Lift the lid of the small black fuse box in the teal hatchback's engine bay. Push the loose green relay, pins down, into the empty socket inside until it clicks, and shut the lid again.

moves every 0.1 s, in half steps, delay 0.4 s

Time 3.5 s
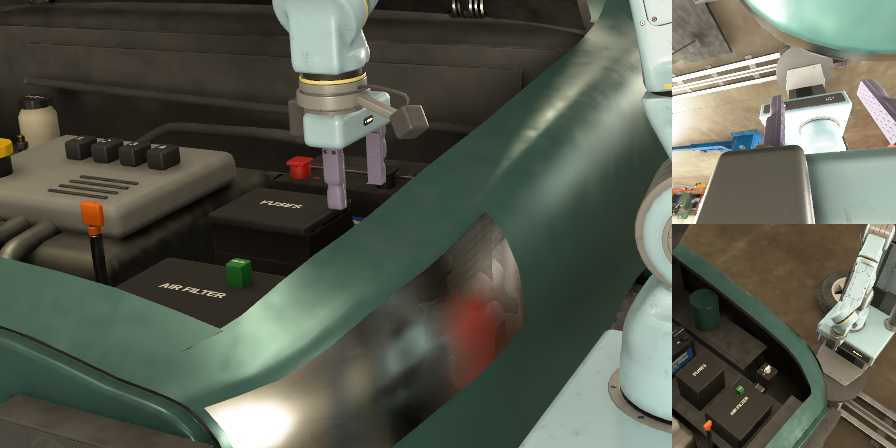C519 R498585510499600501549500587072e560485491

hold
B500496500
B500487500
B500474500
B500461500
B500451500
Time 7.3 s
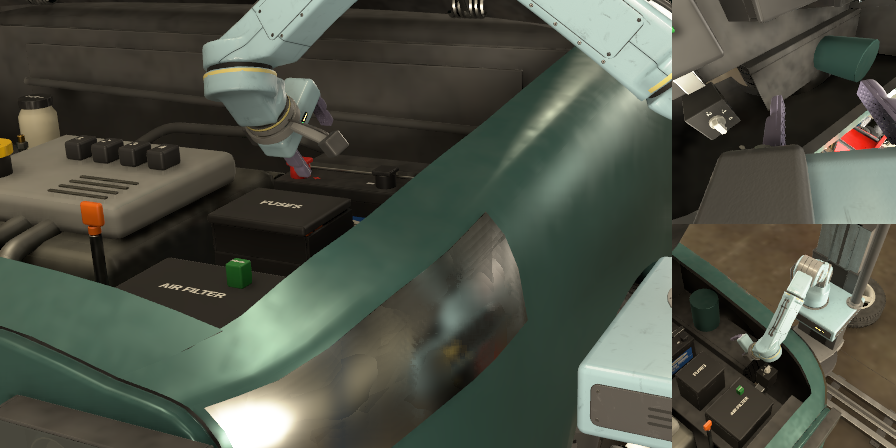C519 R483610605534573560536431563072e528522549

R495516509
hold
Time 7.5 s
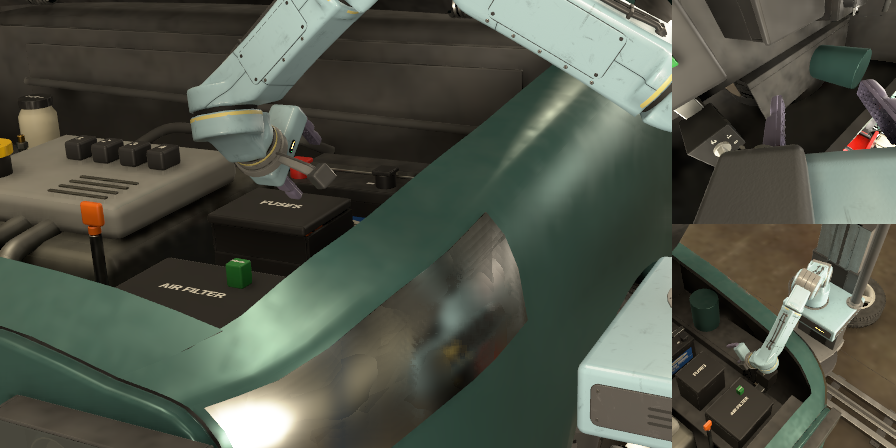C519 R480618608536567565532426559072e522531548

R500500500
hold
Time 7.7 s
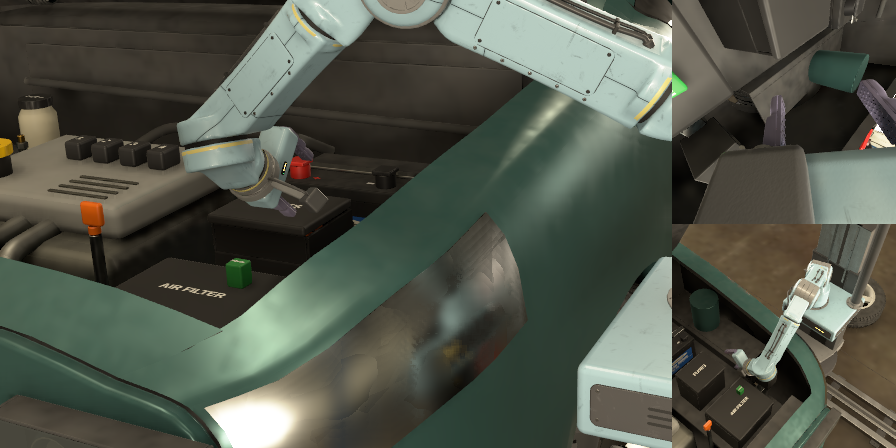C519 R479621609537564567531423556072e518537548

hold
hold
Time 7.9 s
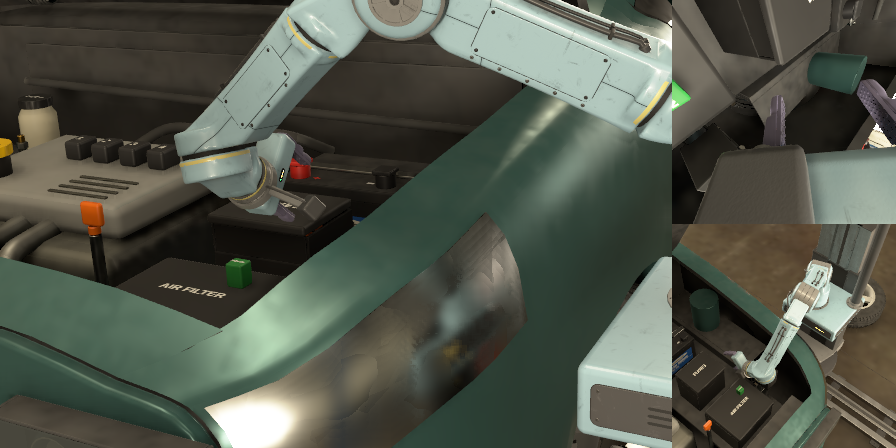C519 R479621609537564567531423556072e518538548

R494520515500500500497
R486540531503500499500
R479556543504500498494
R479558548504502498493
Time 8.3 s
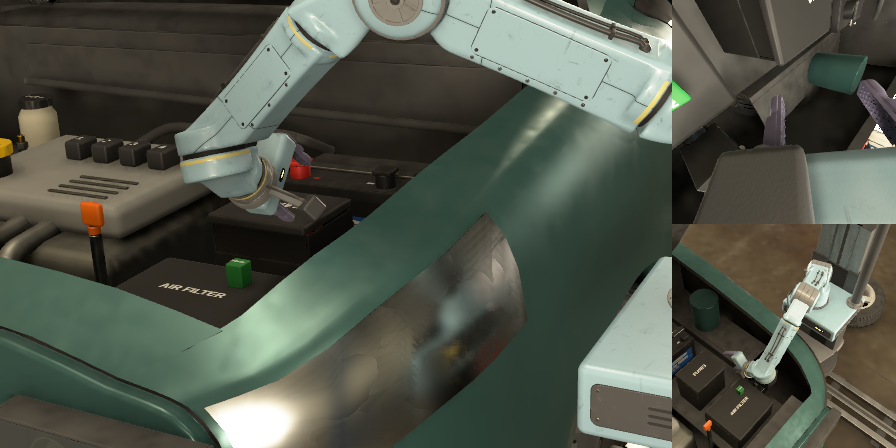C519 R479621610537564567531423556072e518538548

R485552549
R494538545
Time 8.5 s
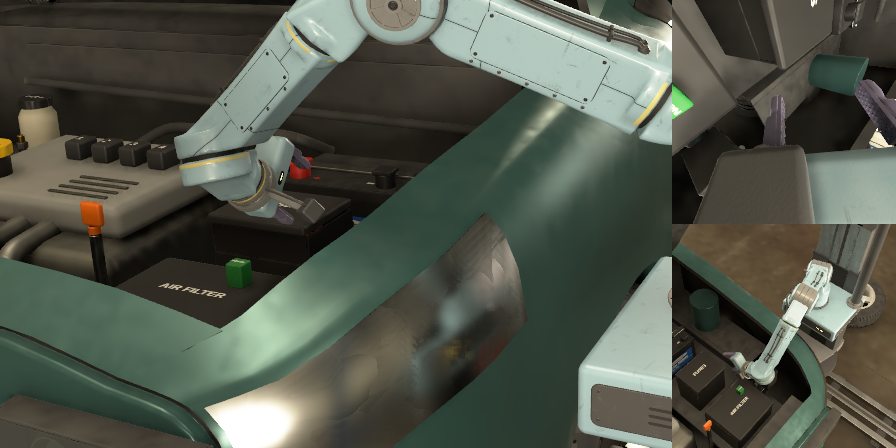C519 R477625613537564567531423556069e516542550

R503516534
R506498525502498501489
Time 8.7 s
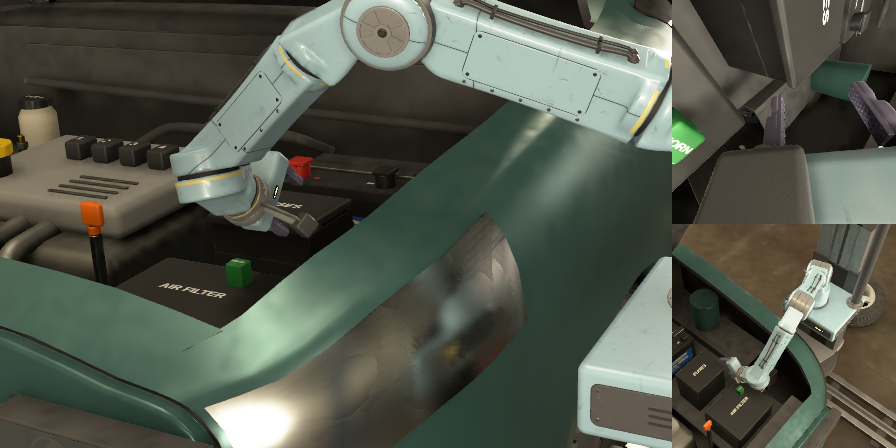C519 R475632618539562568531422554062e513551553

R505476515
R504462509497500501482
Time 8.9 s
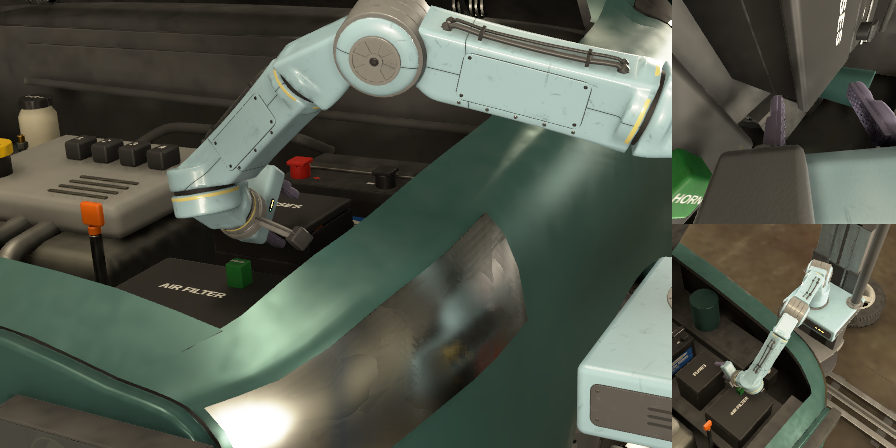C519 R474636623539562568531422554062e512556556

R506446513490500506500
R512432523482500510486
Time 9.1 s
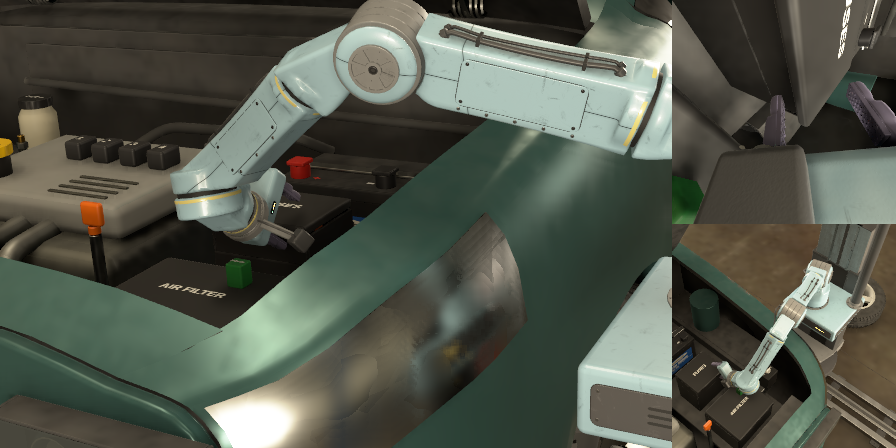C519 R475635626538562569530421554051e513557558

R518432532476500513500
R521434536469500517496
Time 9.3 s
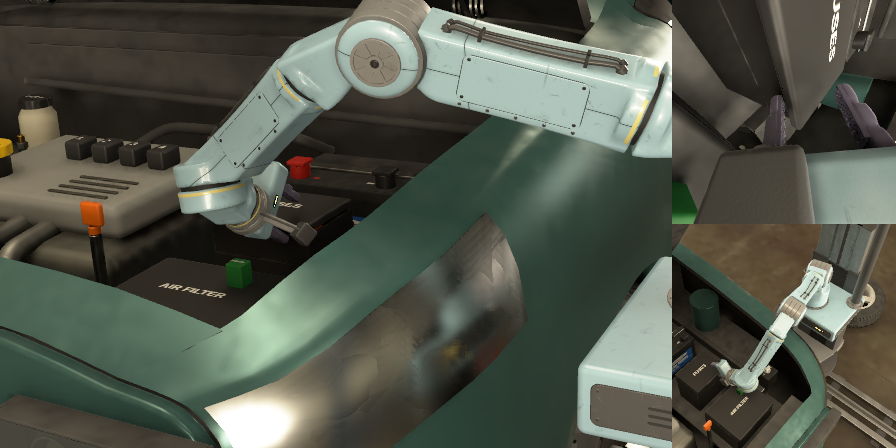C519 R475631627538563567531423555038e514554558

R523440539468500518500
R523448539467500520500
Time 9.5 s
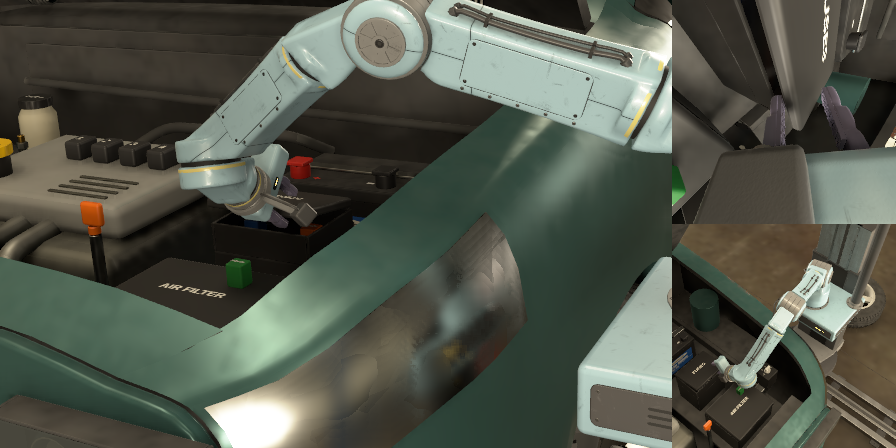C519 R476625628536568564533427559031e517547561

R522456541465500519500
R525460545465500519500
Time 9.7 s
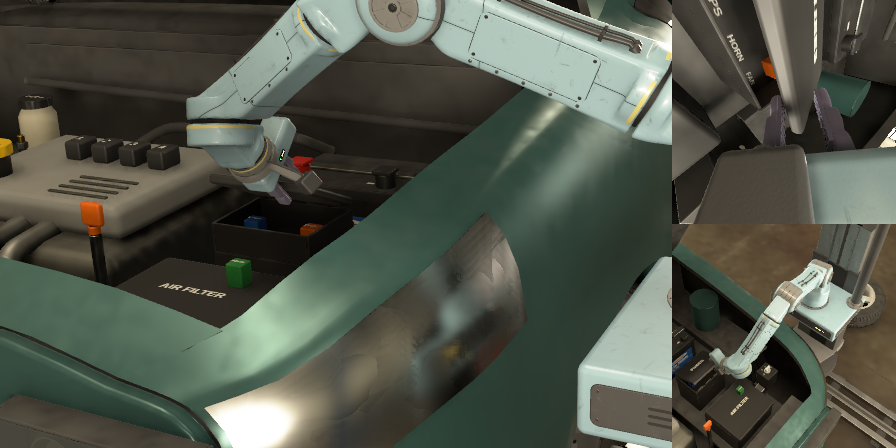C519 R478618632531577556537436567027e523539567

R526468546465500519500
R527474549465500519497
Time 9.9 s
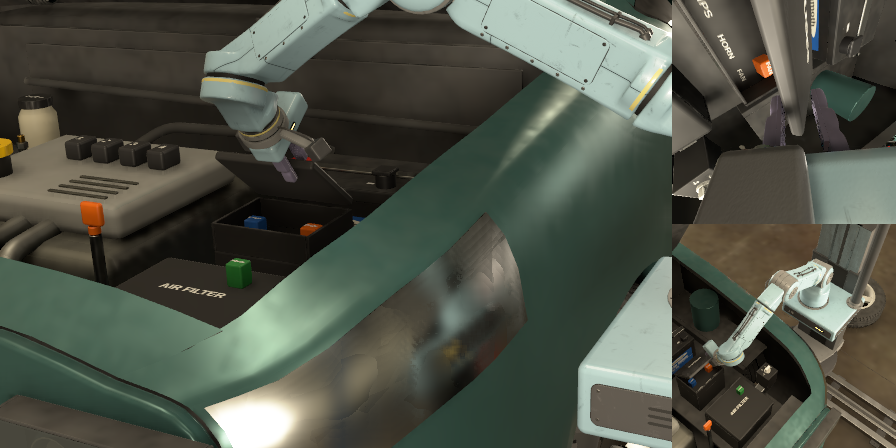C519 R481611637524587543543450576027e529533573

R528478551465500519500
R529484552468500518500
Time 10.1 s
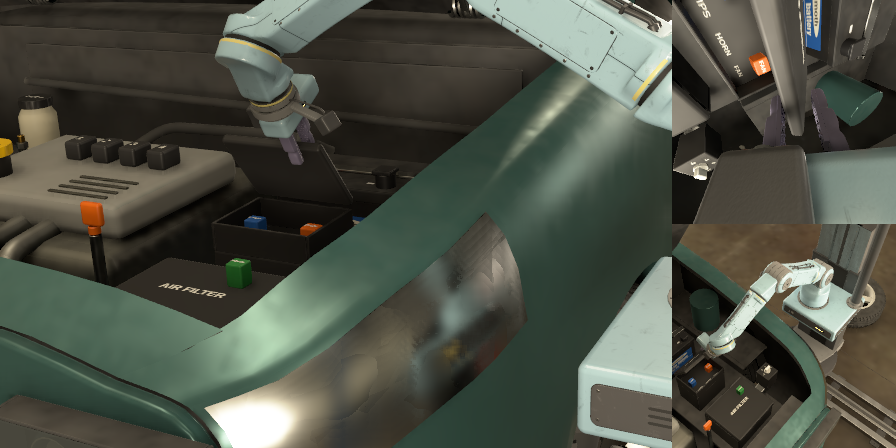C519 R483608641520592535545460580027e536530580

R529492552474500517500
R525498548478500513500
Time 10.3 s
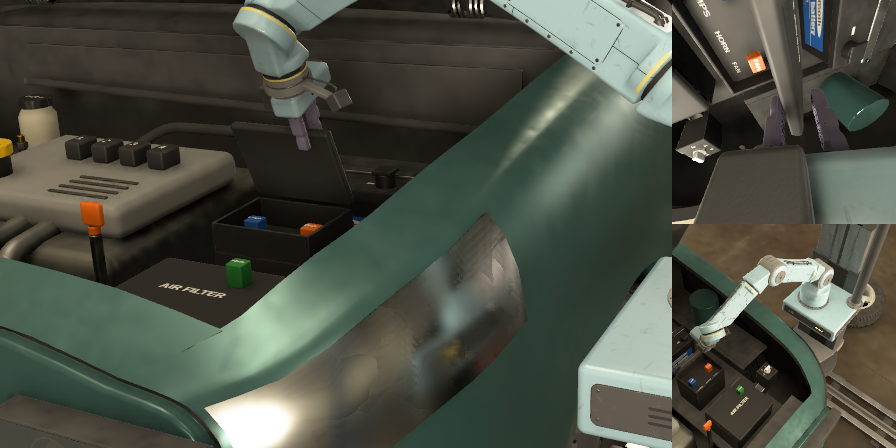C519 R486605646513596523547473584024e541530588

R520502537486500508500
R516504528492500505500
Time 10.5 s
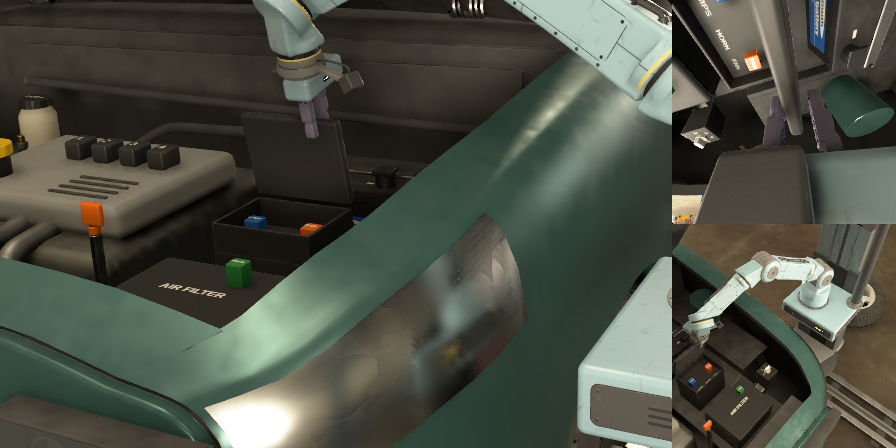C519 R489604652507599512548487586024e546532595

R510502515
hold
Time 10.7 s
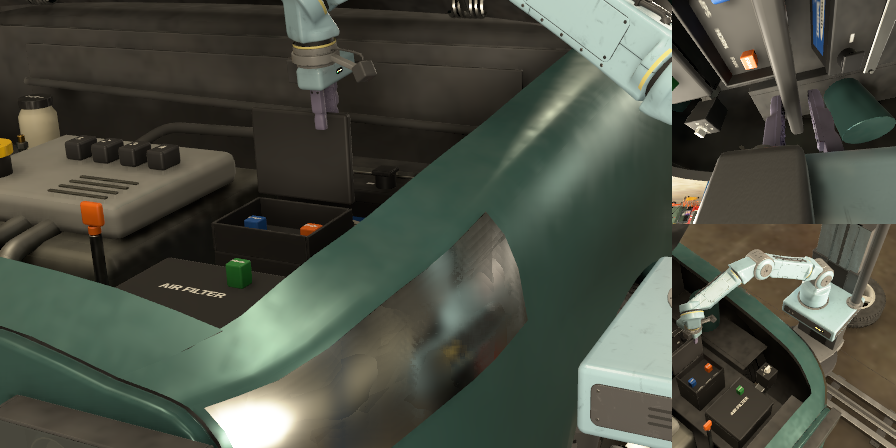C519 R493603658501600502549498587024e549535600

R500500500
hold
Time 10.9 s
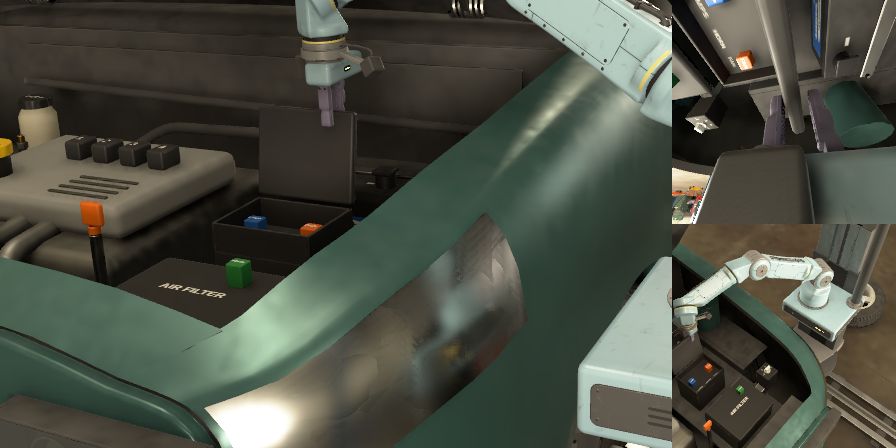C519 R494604660500600500549500587024e551538603

R500496500500500500508
R500476500
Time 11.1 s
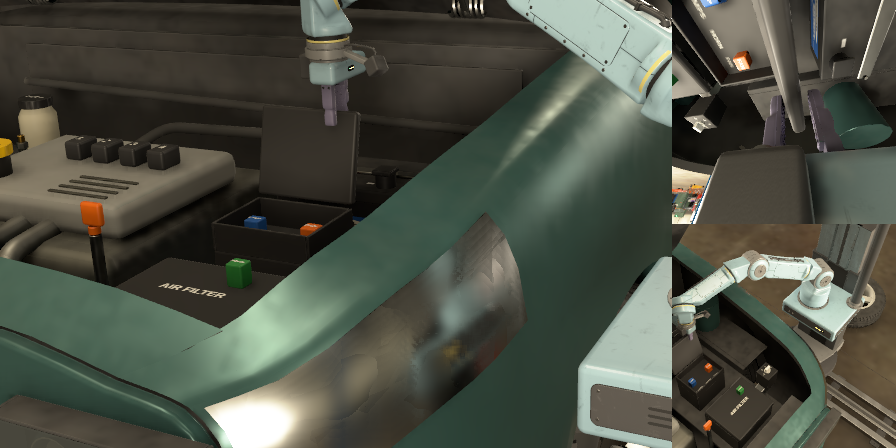C519 R495604661500600500549500587024e551538604

R496454495500500500515
R482452468
R467466438
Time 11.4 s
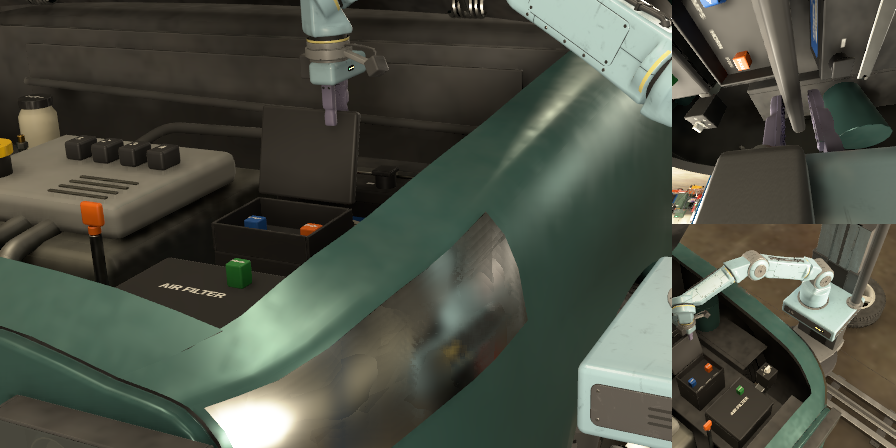C519 R495603661500600500549500587024e551538604

R455490420e488466462
R452514413e484474465
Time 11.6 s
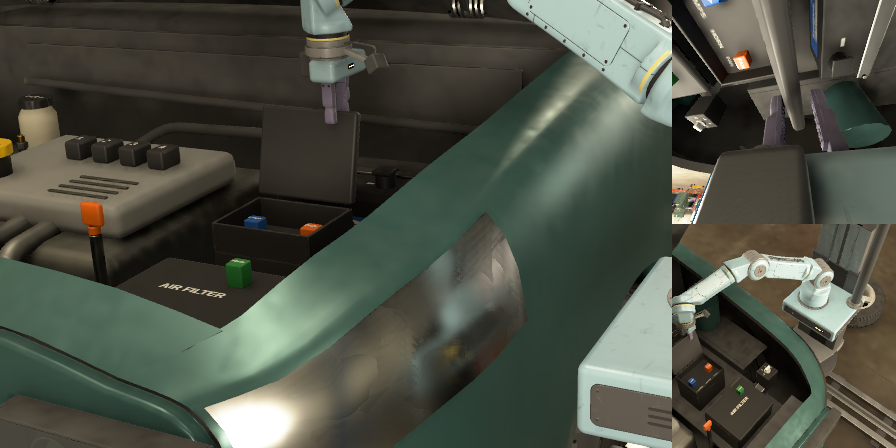C519 R494599661499600500549500587039e551537603

R452536413e478484466
R452546416501500498503e473494468
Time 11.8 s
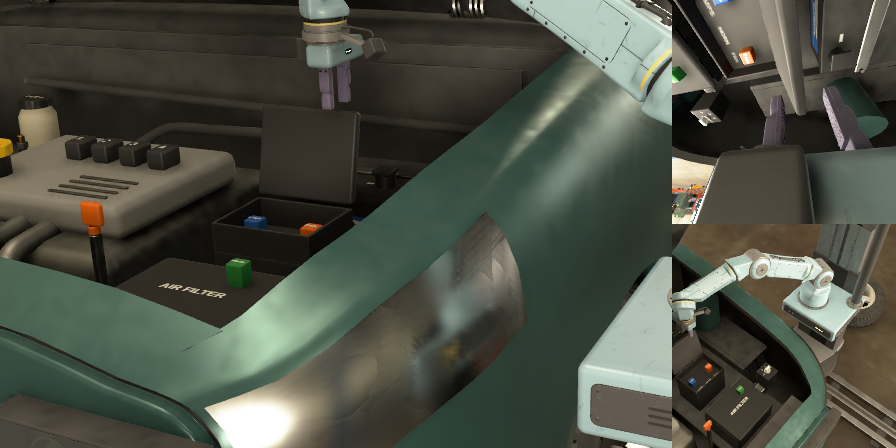C519 R492595656500600500549500587039e550532599

R456550418
R454554417
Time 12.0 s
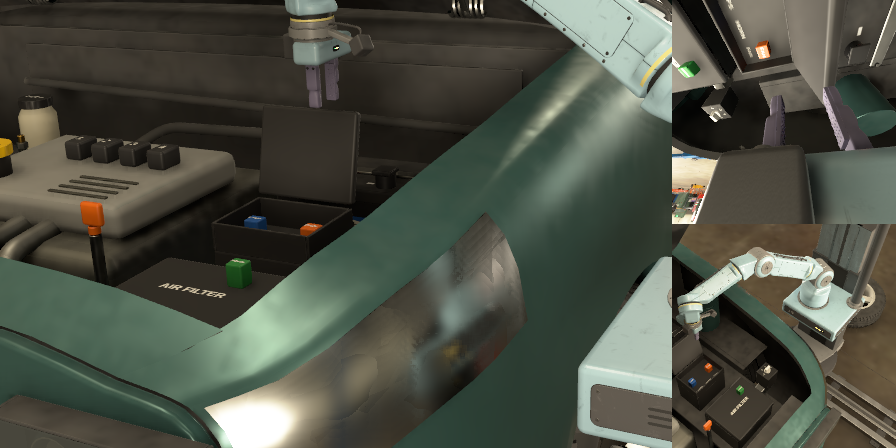C519 R487595647499600500549500587039e548530595

R456552418
R455554420
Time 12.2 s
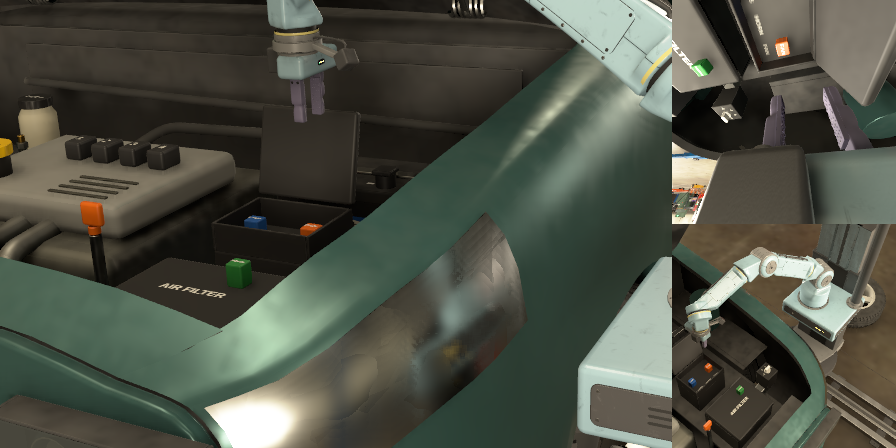C519 R480601636500600500549500587042e545529591

R456552418
R456554418
